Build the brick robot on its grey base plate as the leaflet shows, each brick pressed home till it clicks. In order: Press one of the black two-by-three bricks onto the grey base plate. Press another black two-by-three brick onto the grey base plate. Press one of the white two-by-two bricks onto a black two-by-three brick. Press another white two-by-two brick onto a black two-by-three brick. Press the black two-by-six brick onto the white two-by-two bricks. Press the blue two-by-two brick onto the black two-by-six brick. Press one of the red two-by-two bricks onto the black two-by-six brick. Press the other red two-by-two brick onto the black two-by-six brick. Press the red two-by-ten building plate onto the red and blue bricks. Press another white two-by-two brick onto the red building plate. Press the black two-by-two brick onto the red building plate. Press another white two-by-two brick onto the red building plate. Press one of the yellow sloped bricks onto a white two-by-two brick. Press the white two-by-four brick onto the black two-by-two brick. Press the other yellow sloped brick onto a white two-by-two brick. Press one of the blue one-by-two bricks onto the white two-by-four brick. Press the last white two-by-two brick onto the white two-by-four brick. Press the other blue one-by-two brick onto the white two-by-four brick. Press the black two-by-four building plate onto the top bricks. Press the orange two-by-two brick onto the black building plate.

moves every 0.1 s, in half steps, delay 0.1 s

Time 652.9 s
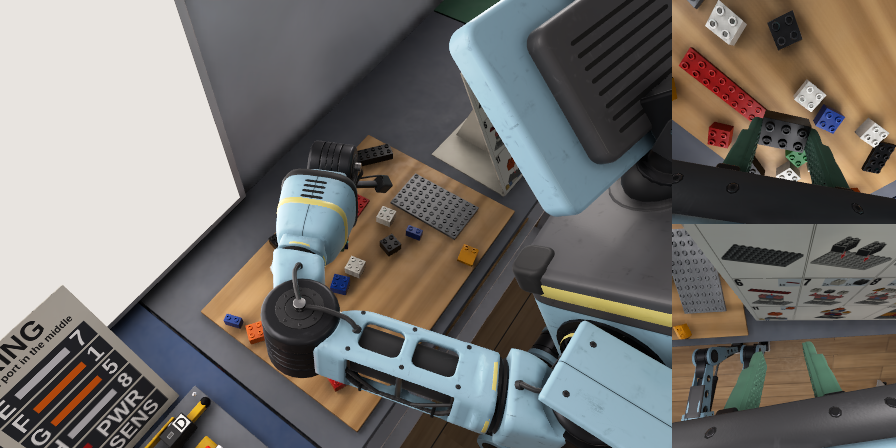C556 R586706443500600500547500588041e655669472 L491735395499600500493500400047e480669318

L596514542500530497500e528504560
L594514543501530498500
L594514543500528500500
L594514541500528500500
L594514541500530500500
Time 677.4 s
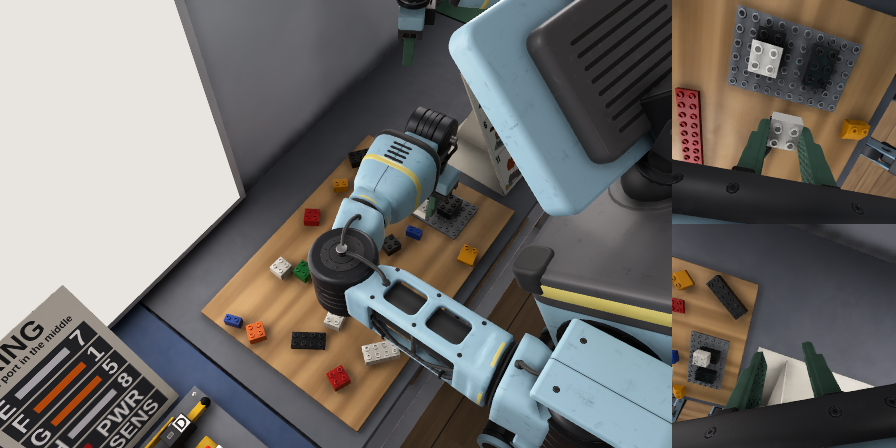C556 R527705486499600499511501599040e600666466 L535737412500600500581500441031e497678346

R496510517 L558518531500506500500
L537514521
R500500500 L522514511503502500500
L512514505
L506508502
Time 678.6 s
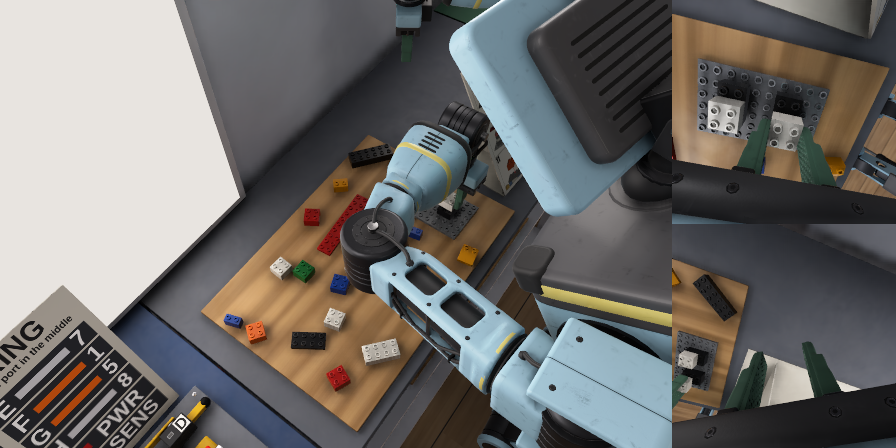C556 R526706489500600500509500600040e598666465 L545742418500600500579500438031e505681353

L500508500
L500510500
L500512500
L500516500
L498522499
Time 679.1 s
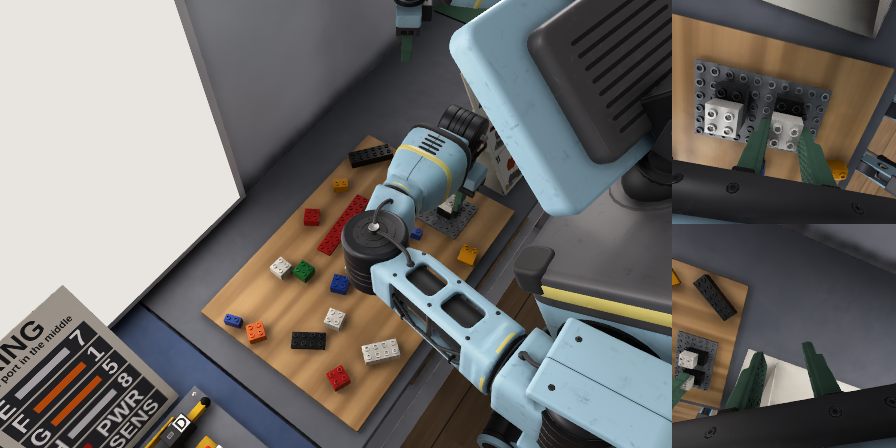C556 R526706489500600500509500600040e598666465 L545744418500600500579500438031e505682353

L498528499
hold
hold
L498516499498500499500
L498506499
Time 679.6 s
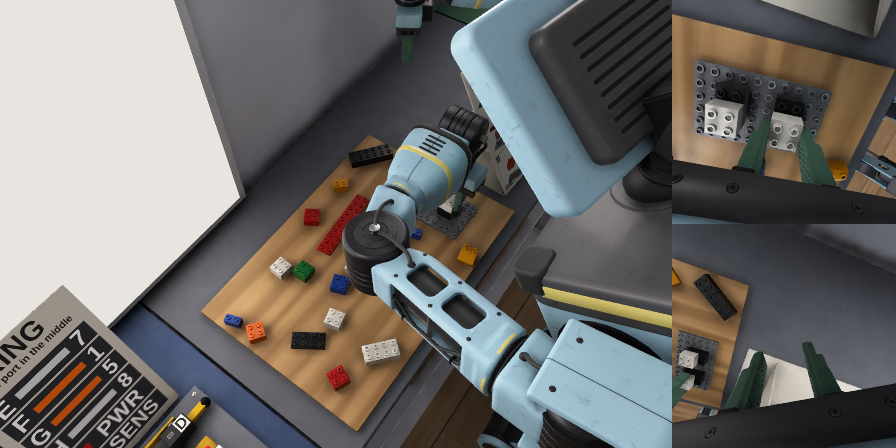C556 R526706488500600500509500600040e598666465 L545744418500600501579501438031e505682353

L498502499
hold
hold
hold
L500498500
L500494500
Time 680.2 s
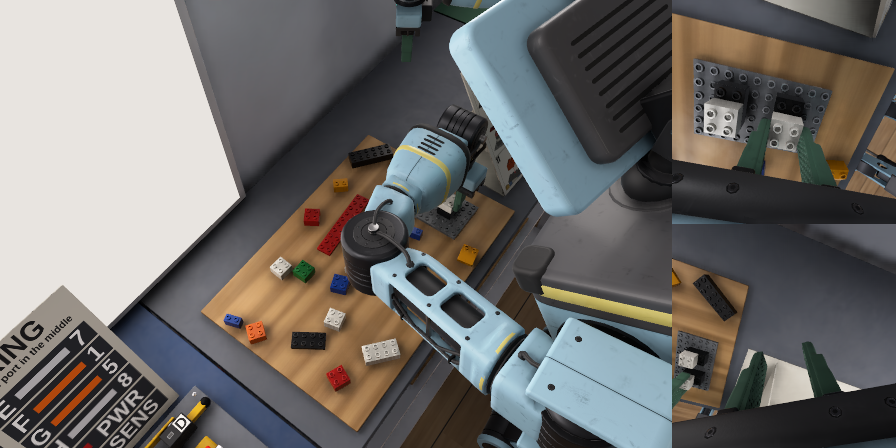C556 R526706489500600500509500600040e598666465 L544744418500600500579500438031e505682352

L500492500
hold
L502498501
hold
hold
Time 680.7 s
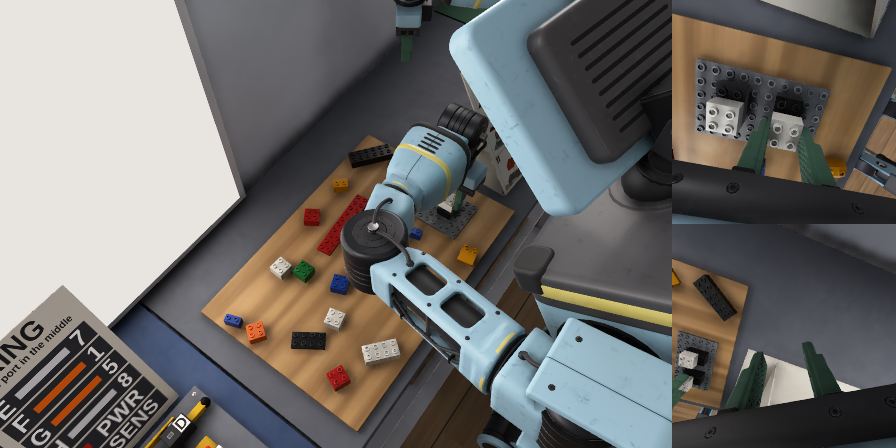C556 R526706489500600500509500600040e598666465 L545743418500600500579500438031e505681353

hold
L500500500501500498500
L500502500
L500506500
L500510500
L500512500
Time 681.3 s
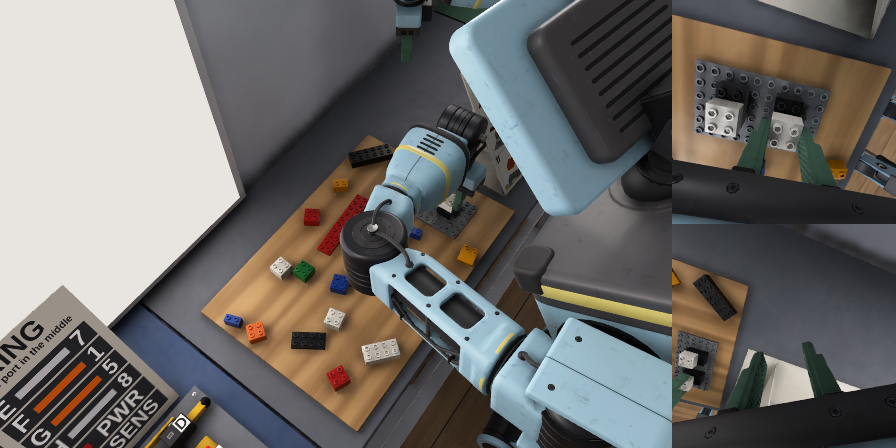C556 R526706489500600500509500600040e598666465 L545743418501600501579500438031e505682352

L500516500
L500524500
L500530500
hold
L498528499
L498516499
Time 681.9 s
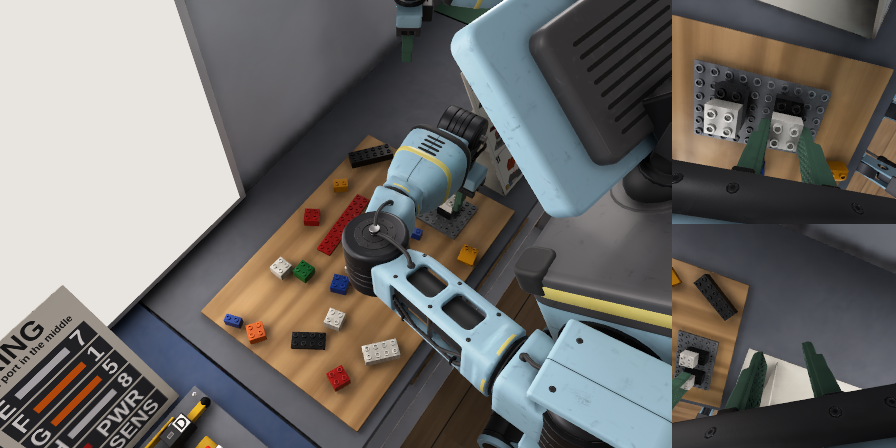C556 R526706488500600500509500600040e598666465 L545744418501600501579500438031e505682352

L498504499
L500502500500500500500
hold
hold
hold
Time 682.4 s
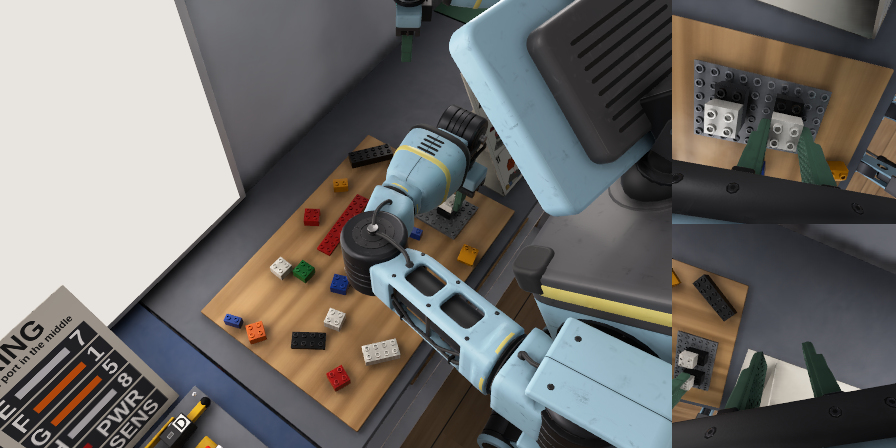C556 R526706489500600500509500600040e598666465 L545744418501600501579500438031e505682352

L501496498
L501494498
L500494500501500498500
L500496500
hold
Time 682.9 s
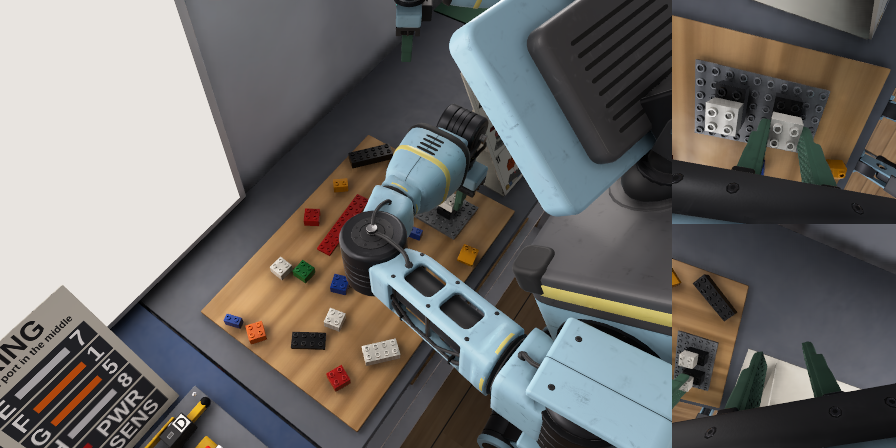C556 R526706489500600500509500600040e598666465 L545743418501600501579500438031e504682352

L500498500
hold
hold
L500502500
L497504500
L498506499
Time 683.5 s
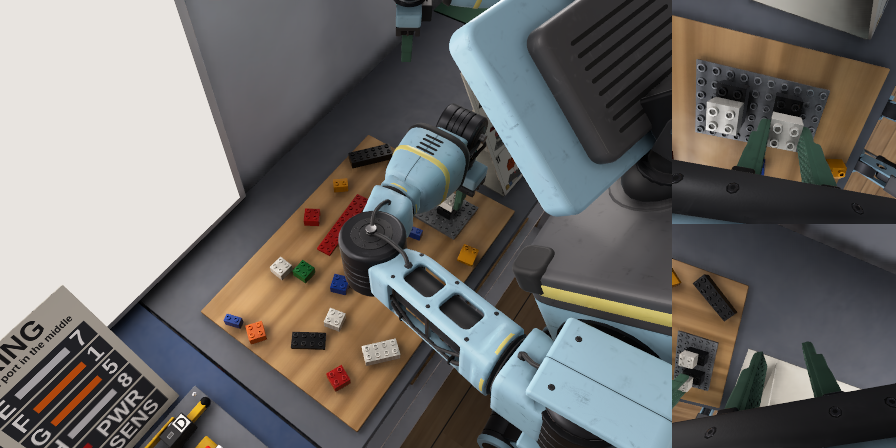C556 R526706489500600500509500600040e598666465 L544743418501600501579500438031e504682352

L500508500
L500506500
L498504499
hold
L499500502
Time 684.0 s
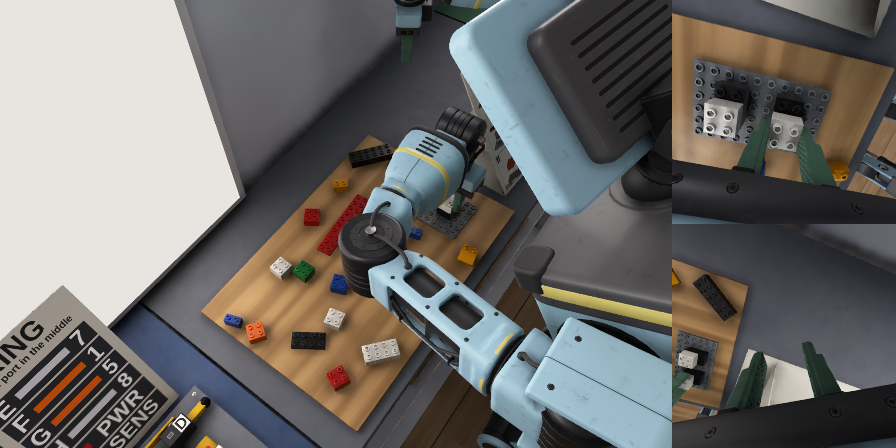C556 R526706489500600500509500600040e598666465 L544744418501600502579500438031e504682352

L502500504
L503500503
L504500498
L501500496
L498500496
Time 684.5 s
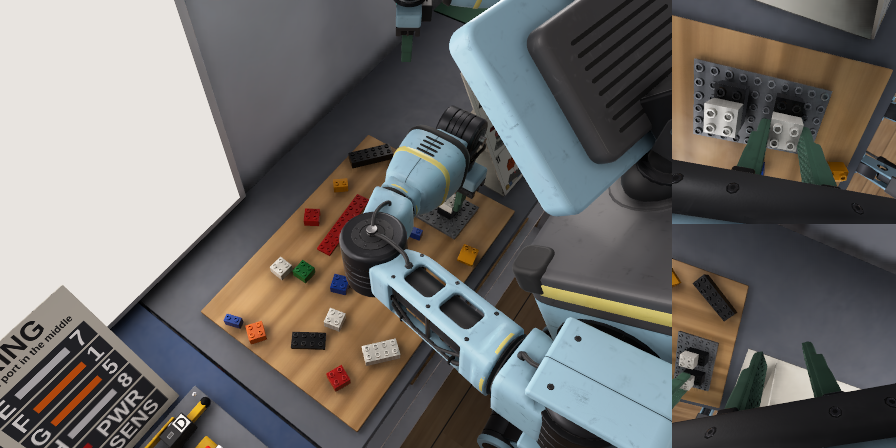C556 R526706489500600500509500600040e598666465 L545744418501600501579500438031e504682352

L496502499
L499508502
L500516503
L502522501
L502524501
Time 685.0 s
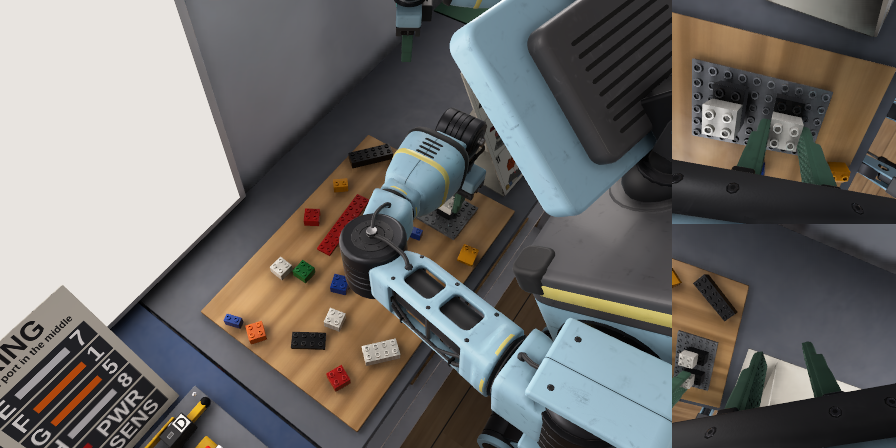C556 R526706488500600500509500600040e598666465 L544745418501600501579500438031e504683352

R499502502
L500522500
L500510500
L502496501
L502494501
L500494500
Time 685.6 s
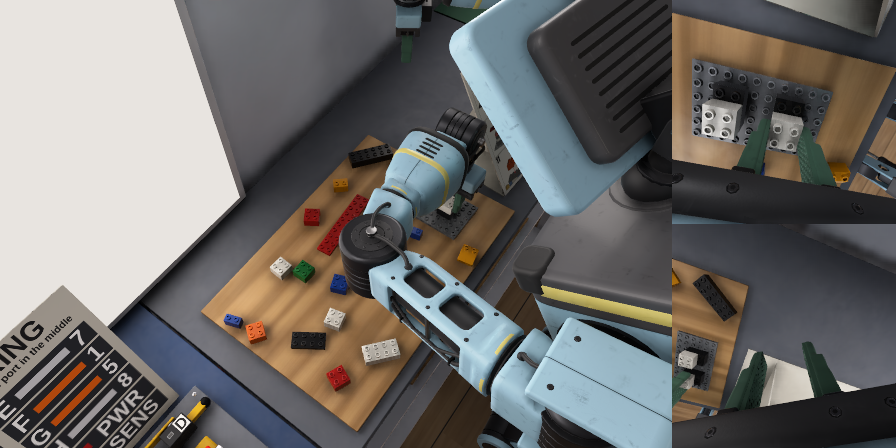C556 R526706489500600500509500600040e598666465 L544745418501600501579500438031e504683352

hold
hold
hold
L500502500
L500504500500500500510
hold
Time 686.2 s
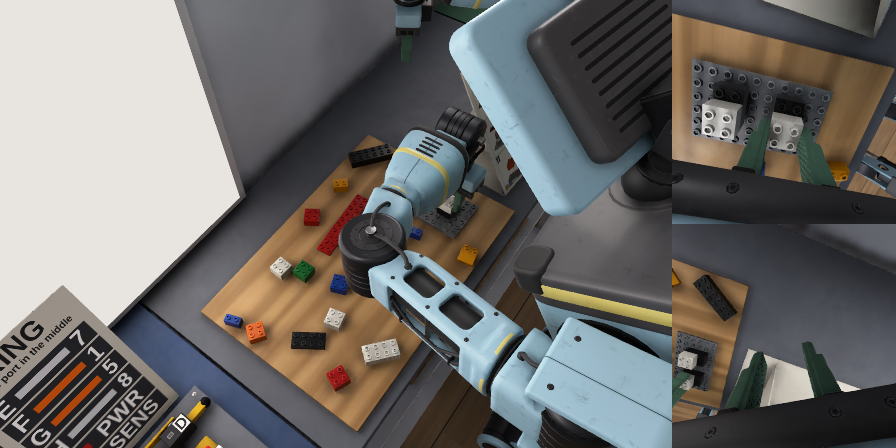C556 R526706489500600500509500600040e598666465 L544744418501600501579500438033e504683352

hold
hold
L500498500
L500486500
L499472502
L498458506504492498500
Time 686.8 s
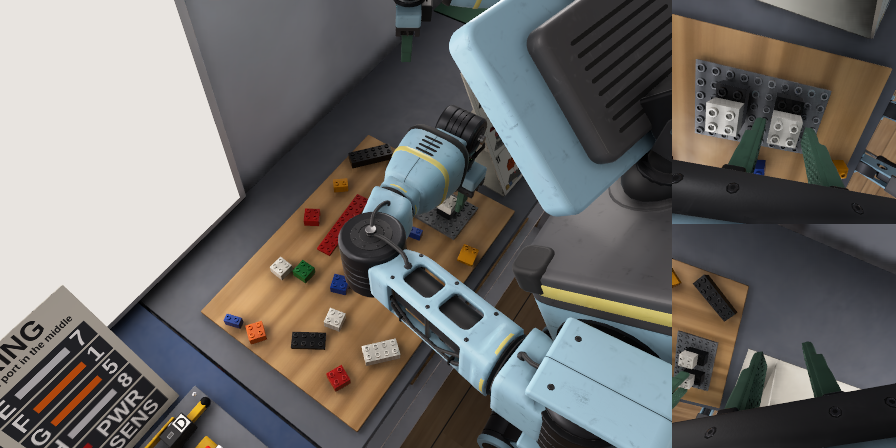C556 R526706489500600500509500600040e598666465 L544742418501600501579500438041e504682352

L494448510508484494540
L482444521512476492540
L470450535515470492540
L461470546515470492540
L452488554516468493526
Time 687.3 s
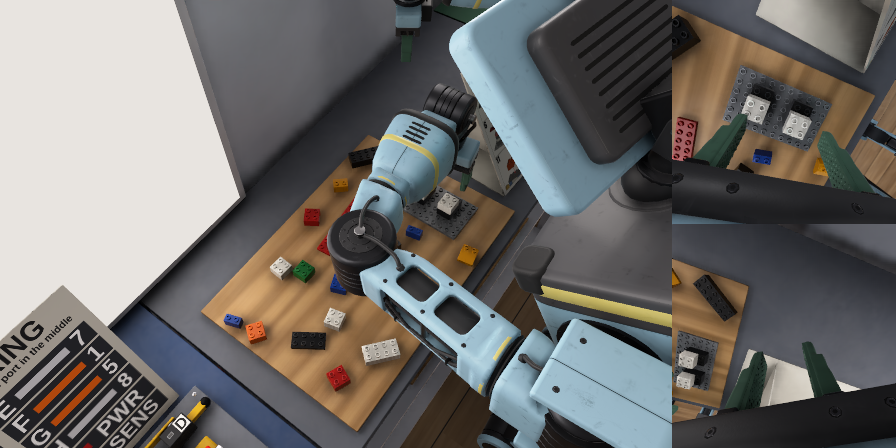C556 R526706489500600500509500600040e598666465 L540729424506599513589500455086e501677350

L449506554516468493500
L448516555518470494500
L449524554520470496500
L449526554520470498500
L448526553520470498500
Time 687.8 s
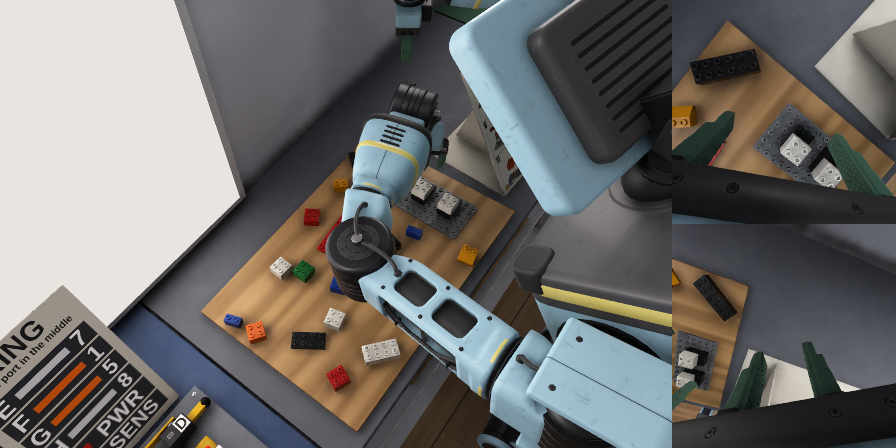C556 R526706489500600500509500600040e598666465 L524732441504595532599500486105e501681349

L450526552520468498500
L448528553520468501500
L452528551519470503500
L458526543516474503500
L465524536516478503500
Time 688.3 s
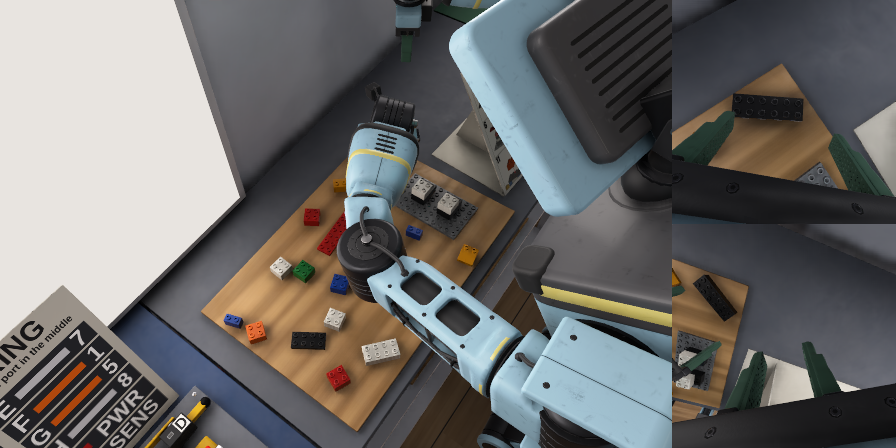C556 R526706489500600500509500600040e598666465 L510740454493588547599500515105e505686352

L476522525512484502500
L487516512506490502500
L495508506503494503500
hold
L500502500
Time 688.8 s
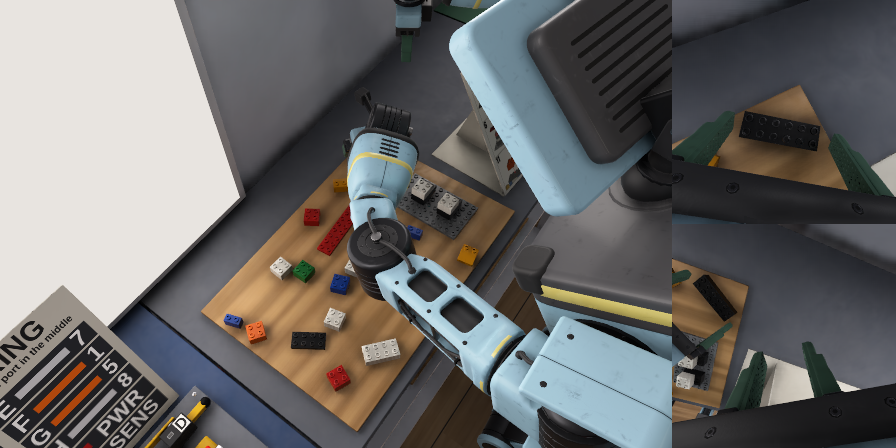C556 R526706489500600500509500600040e598666465 L506743458487585551597500524105e508688353

hold
hold
hold
L500508500
L498518499
L498524499
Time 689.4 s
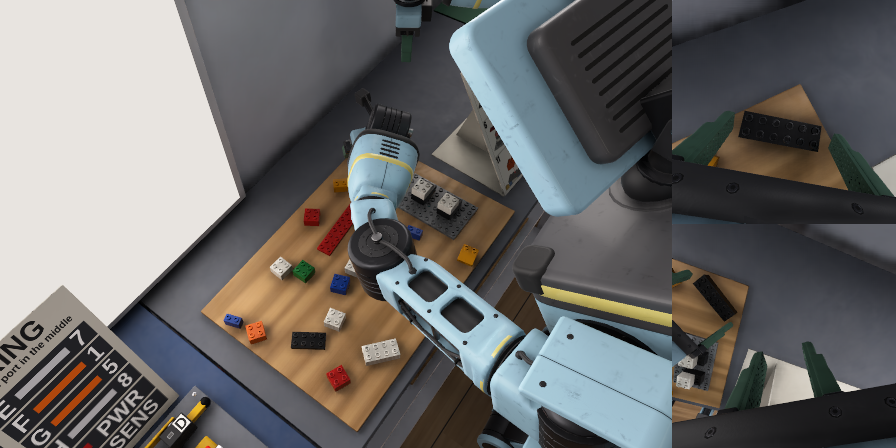C556 R526706489500600500509500600040e598666465 L506745458487585551597500524105e508689353

L500524500
L502520501
L500514500
L500506500
hold
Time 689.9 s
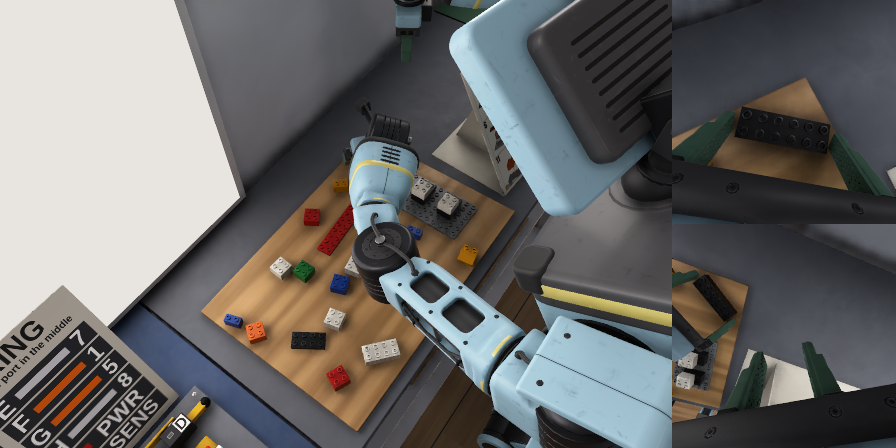C556 R526706489500600500509500600040e598666465 L506750458487585551597500524105e510691354

hold
L501500498500500500460
L500500500500500500460
L500500500500500500460
L500500500500500500490
L500500500500500500490
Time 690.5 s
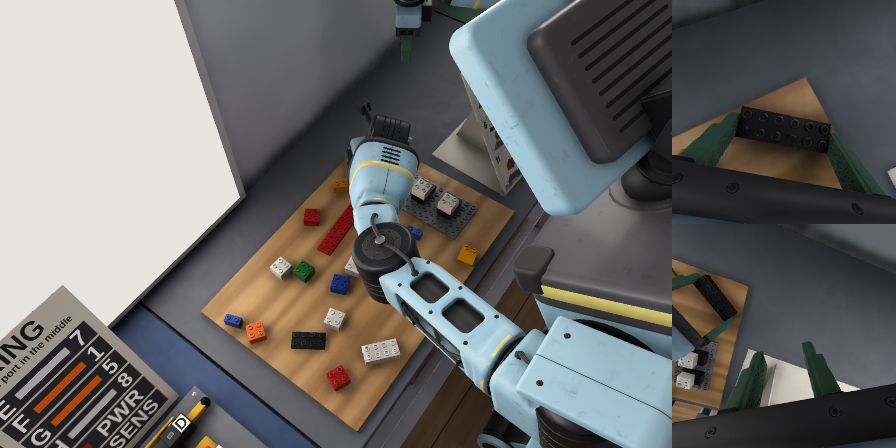C556 R526706489500600500509500600040e598666465 L506750458487585551597500524095e510692354

L500500500500500500490
hold
L500500500
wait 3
L506492492501504498500
L514484483501510498500
L522472474500518500500
L534464466500526500500e458480469
L542454457498532499500
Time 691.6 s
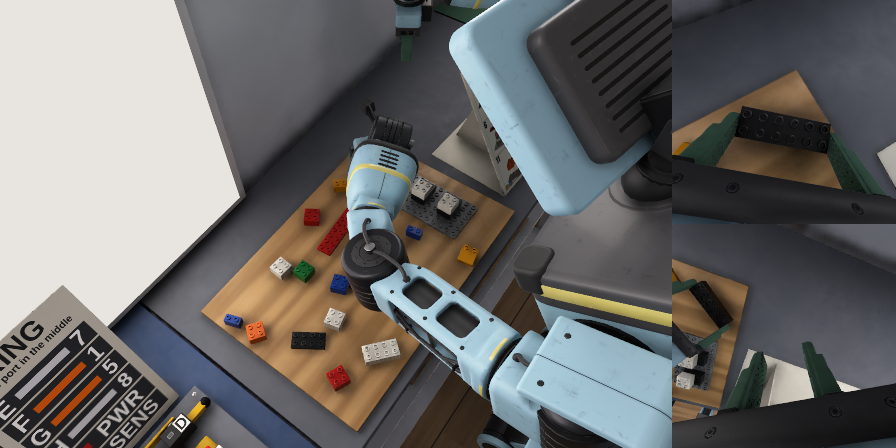C556 R526706489500600500509500600040e598666465 L509746454491585553599500517095e504691350

L547446451498534499500
L550444448498536499500
L551444446498538499500
L551444446498538499500
L551448446498538499500
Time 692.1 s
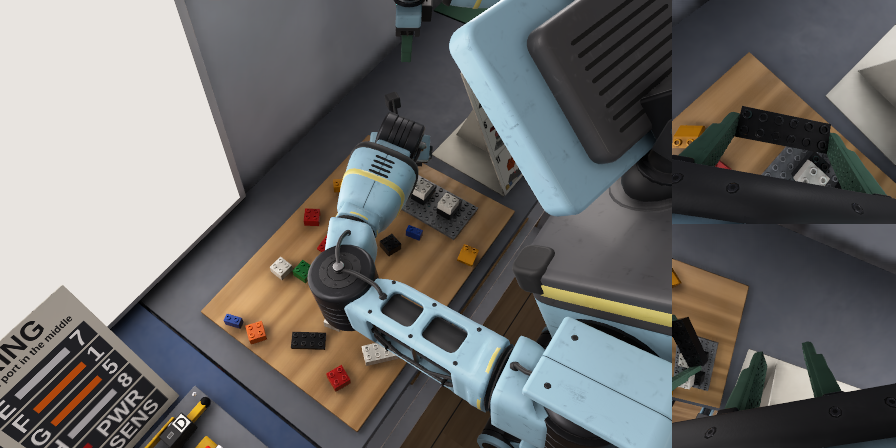C556 R526706489500600500509500600040e598666465 L522732441508585553599500484095e493684339

L553462440498538499500
L555478439498538499500
L546514449498536499500
L531546466500532497500
L518550481501524498500
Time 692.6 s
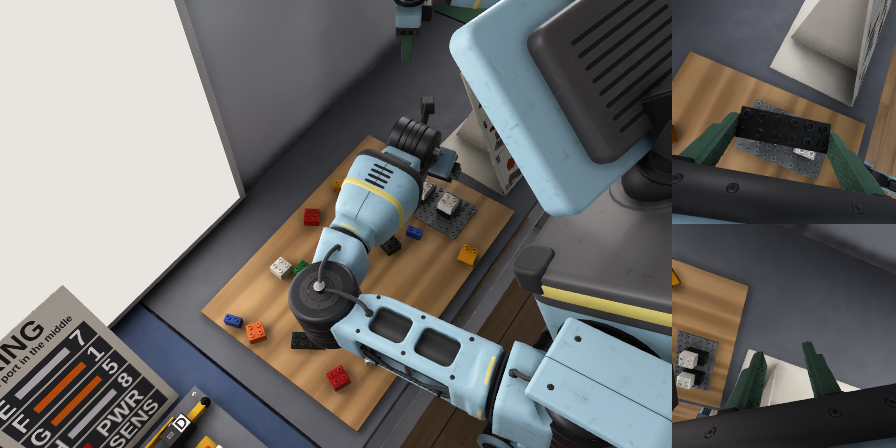C556 R526706489500600500509500600040e598666465 L536725426525585546587500451095e488682332

L508538491500518500500
L503526497500512500500
L502518501500506500500
L500508500
hold
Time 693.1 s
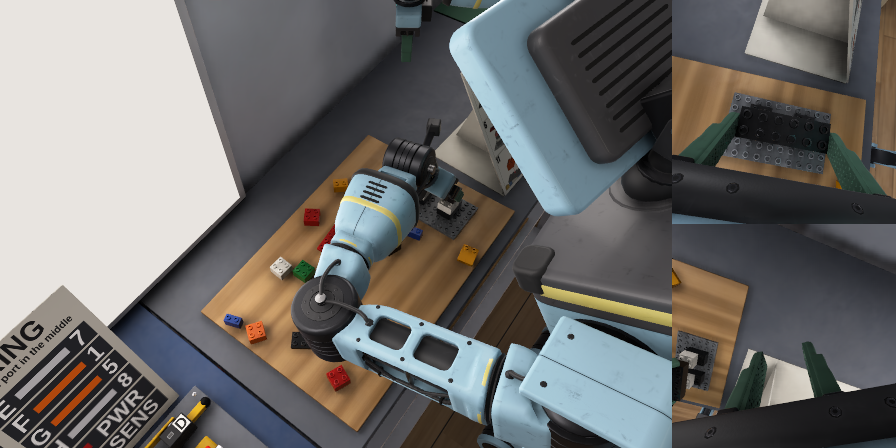C556 R526706489500600500509500600040e598666465 L538735423533585542579500438095e488688330

hold
hold
L500504500500502500500
L498508499
L498510499
L498510499
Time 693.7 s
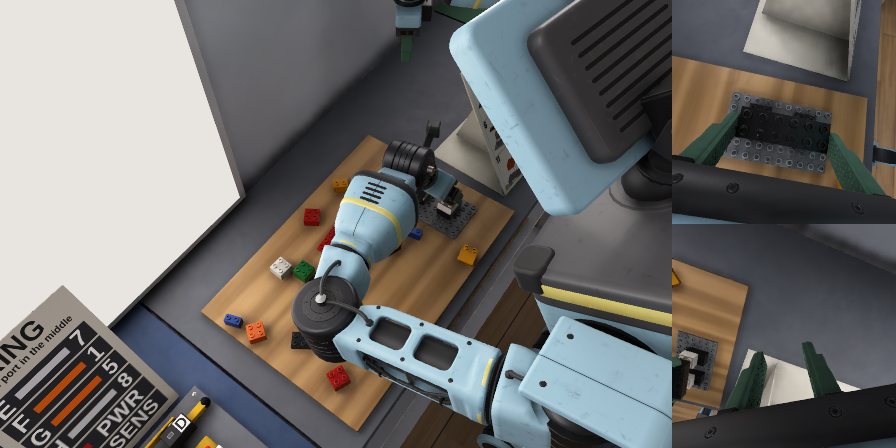C556 R526706489500600500509500600040e598666465 L538736423533585541578500437095e488689330

L500510500
L500508500
L502512501
L502520501
L503526503e505506507
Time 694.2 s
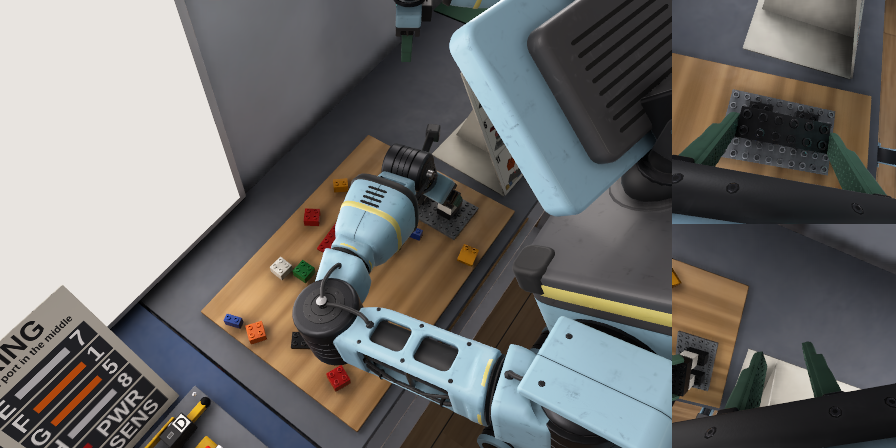C556 R526706489500600500509500600040e598666465 L538738423533585542578501438095e489690330

L505534504
hold
L502526501
L500512500
L498498496
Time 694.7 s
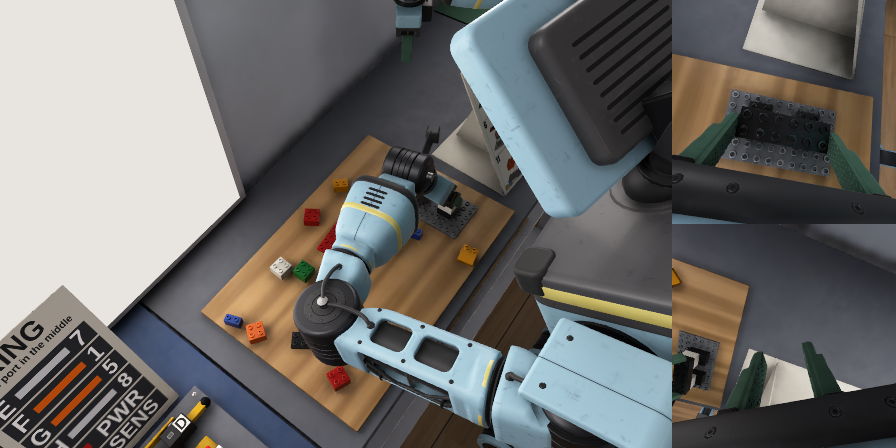C556 R526706488500600500509500600040e598666465 L538739423533584543578501438095e489690330

L498494496
hold
hold
hold
L499502502
